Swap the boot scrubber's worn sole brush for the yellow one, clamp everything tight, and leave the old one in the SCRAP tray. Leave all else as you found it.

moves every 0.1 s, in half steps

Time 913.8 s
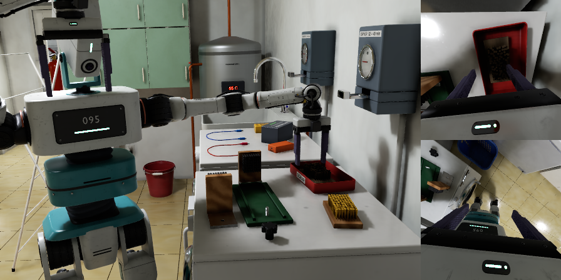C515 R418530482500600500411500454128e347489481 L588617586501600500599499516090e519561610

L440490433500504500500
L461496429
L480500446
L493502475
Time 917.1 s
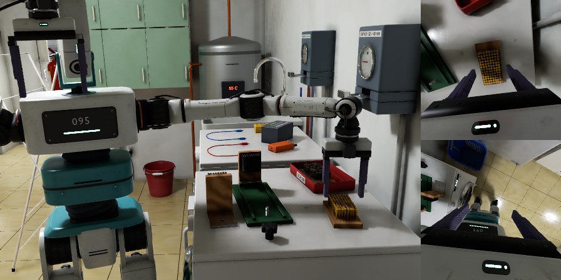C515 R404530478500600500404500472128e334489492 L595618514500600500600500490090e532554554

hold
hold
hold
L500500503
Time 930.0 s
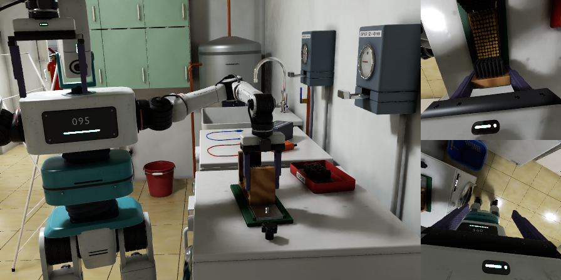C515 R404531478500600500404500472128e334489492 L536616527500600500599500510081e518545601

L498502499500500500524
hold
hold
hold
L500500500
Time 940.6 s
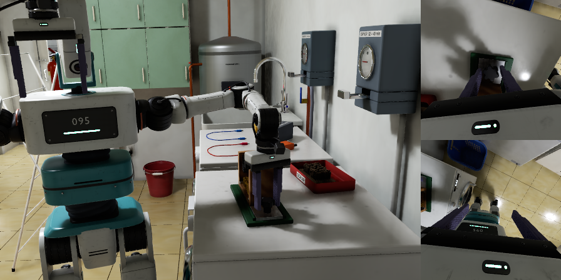C515 R404531478500600500404500472128e334489492 L538624511500600500407500462053e527550585

hold
hold
hold
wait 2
L500500500500454500500
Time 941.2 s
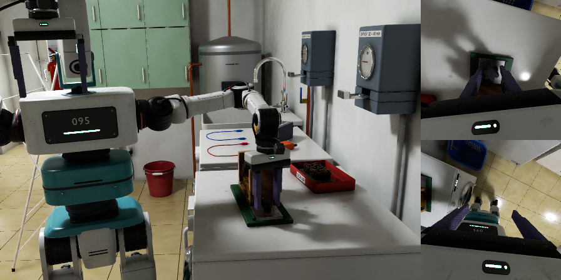C515 R404530478500600500404500472128e334489492 L538624512500600500407500462053e527550586

L500500500499406502500
L500500500499390502500
L500500500500390500500
L500500500500390500500
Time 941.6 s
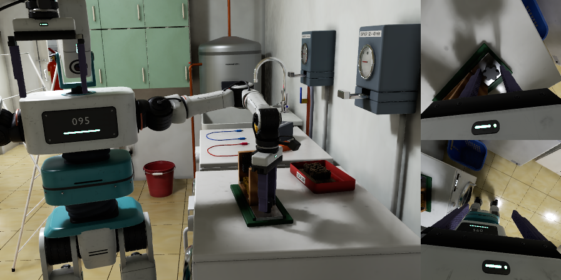C515 R404530478500600500404500472128e334489492 L538624512500600500459500409053e526549586

L498500499500390500500
L498500499500390500500e501506498
L500500500500392500500
L501500498499392502500
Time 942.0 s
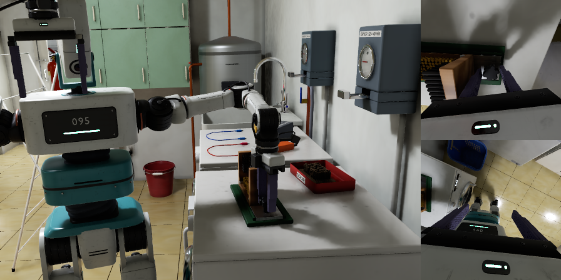C515 R404530478500600500404500472128e334489492 L538624511500600500540500408053e526550586

L500500500499390502500
L500500500500390500500
L500500500500390500500
L500500500500390500500
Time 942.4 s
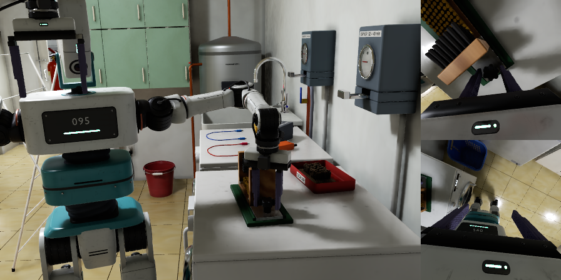C515 R404530478500600500404500472128e334489492 L538624511500600500595500467053e526549586

L500500500500390500500
L500500500500390500500e501506498
L500500500500390500500
L500500500500390500500
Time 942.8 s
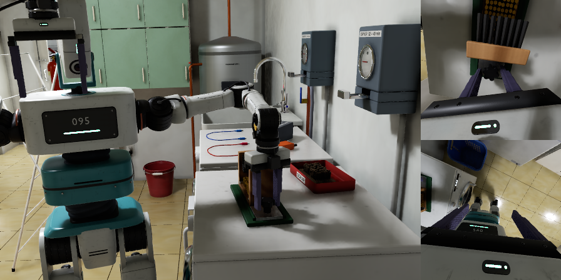C515 R404530478500600500404500472128e334489492 L538624511500600500588500548053e526550586

L500500500500390500500
L500500500500390500500
L500500500500390500500
L500500500500390500500
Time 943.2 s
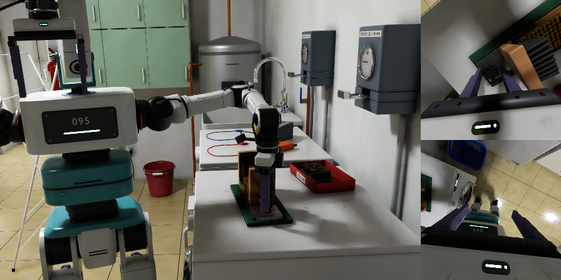C515 R404530478500600500404500472128e334489492 L538624511500600500523500597053e526549585

L500500500500390500500
L500500500500390500500
L500500500500394500500e500506503
L500500500500410500500
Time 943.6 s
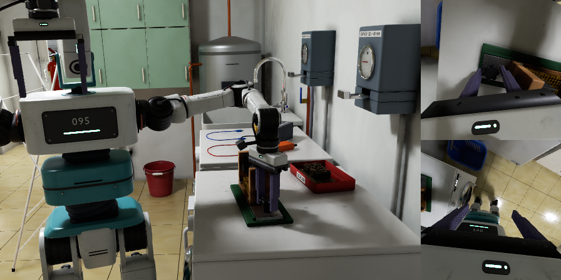C515 R403530478500600500404500472128e334489492 L538624512500600500444500583053e526549586

L500500500500432500500
L500502500500462500500
L500500500
hold
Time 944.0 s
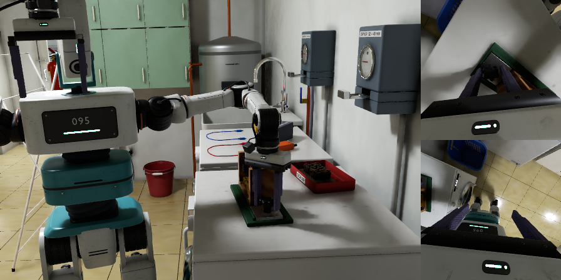C515 R404531478500600500404500472128e334489492 L538624511500600500421500561053e526549586

L500500500500500500460
L500500500500500500460
L500500500500502500460
hold
L500500500500500500460
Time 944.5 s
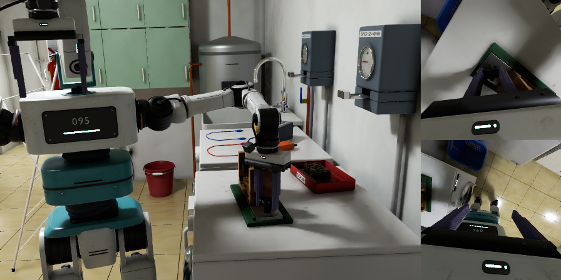C515 R404530478500600500404500472128e334489492 L538624512500600500421500561041e526549586

L500500500500500500490
L500500500500508500490
L500500500500546500490
L500500500500586500500
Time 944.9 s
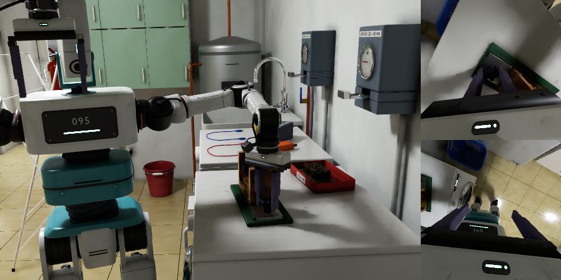C515 R404530478500600500404500472128e334489492 L538624512500600500431500572041e526549586

L500500500500606500500
L500500500500610500500
L500500500500610500500
L500500500500610500500
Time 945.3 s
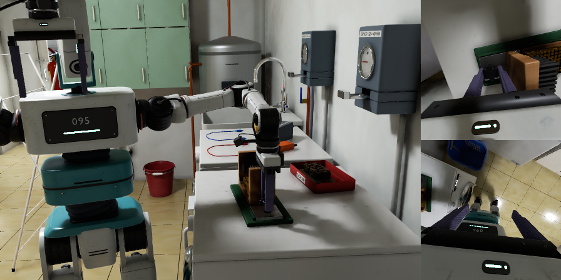C515 R404530478500600500404500472128e334489492 L538624511500600500505500600041e526549586

L500500500500610500500
L500500500500610500500
L500500500500610500500
L500500500500610500500e500506503
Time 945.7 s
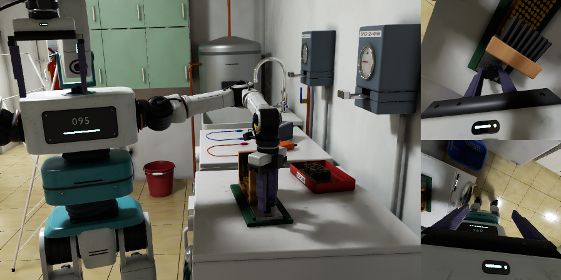C515 R404530478500600500404500472128e334489492 L538624511500600500577500563041e526549585

L500500500500610500500
L500500500500610500500
L500498500500610500500
L500498500500610500500
